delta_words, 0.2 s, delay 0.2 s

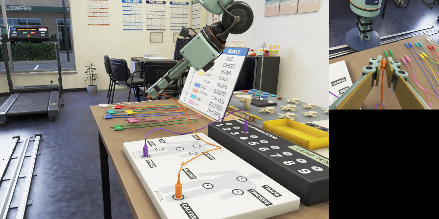R -32 168 906, -70 66 28, 25 -14 96, 12. Base. Camera 1117, 0 25 97, 100 0 0

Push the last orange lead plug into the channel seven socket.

R right 70 up 24 near 57 tipaway 2 ccw 9 tipright 16 close 12 B500500500
